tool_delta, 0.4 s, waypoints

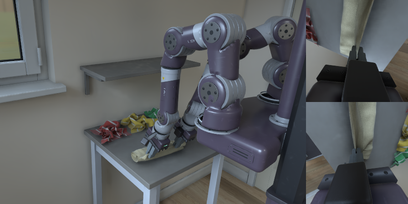R 135 577 1015, -24 92 32, -58 -40 71, 2. L 17 578 933, -25 92 32, 57 40 -72, 9. Base. Camera 1407, 2 35 94, 100 -5 0

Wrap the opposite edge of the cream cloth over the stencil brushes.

R499497507500500500498 L500503508500500500491 B500500500
